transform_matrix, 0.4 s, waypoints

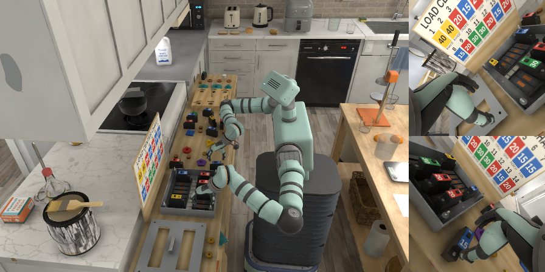R 404 2 924, 1 0 -100, 99 16 1, 60, tips 12 3 104, 17 75 105, 3 76 105. L 420 372 993, 0 0 -100, -100 -1 0, 60, tips 13 -3 104, 17 -75 105, 3 -75 105. Base. Camera 249 1287 2012, 13 -80 -58, -99 -14 -4
right matrix: -0.157 0.988 0.008 0.404 0.988 0.157 0.003 0.002 0.002 0.009 -1.000 0.924; gripper: 0.060; thumb: 0.012 0.003 0.104; index: 0.017 0.075 0.105; middle: 0.003 0.076 0.105
left matrix: 0.005 -1.000 0.005 0.420 -1.000 -0.005 -0.001 0.372 0.001 -0.005 -1.000 0.993; gripper: 0.060; thumb: 0.013 -0.003 0.104; index: 0.017 -0.075 0.105; middle: 0.003 -0.075 0.105
base: 0.000 0.000 0.000

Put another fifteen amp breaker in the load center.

right matrix: -0.155 0.988 0.005 0.404 0.988 0.155 -0.002 0.001 -0.002 0.005 -1.000 0.919; thumb: 0.013 0.003 0.104; index: 0.017 0.076 0.105
left matrix: 0.006 -1.000 0.003 0.420 -1.000 -0.006 -0.002 0.373 0.002 -0.003 -1.000 0.991; thumb: 0.012 -0.002 0.104
